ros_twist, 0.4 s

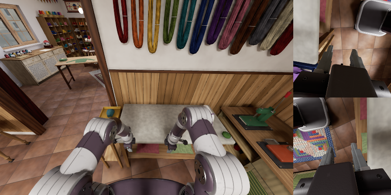R 373 -151 1015, 3 7 -100, 100 0 3, 44. L 379 136 1018, 4 -7 -100, -100 0 -4, 44. Base. Camera 28 24 1783, 78 -1 -62, 0 -100 1

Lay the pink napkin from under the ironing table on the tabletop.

right_twist: {linear: {x: -0.001, y: 0.001, z: -0.012}, angular: {x: 0.00, y: 0.00, z: 0.00}}
right_gripper: {position: 0.044}
left_twist: {linear: {x: -0.001, y: 0.000, z: -0.012}, angular: {x: 0.00, y: 0.00, z: 0.00}}
left_gripper: {position: 0.044}
cmd_vel: {linear: {x: 0.000, y: 0.000}, angular: {z: 0.000}}
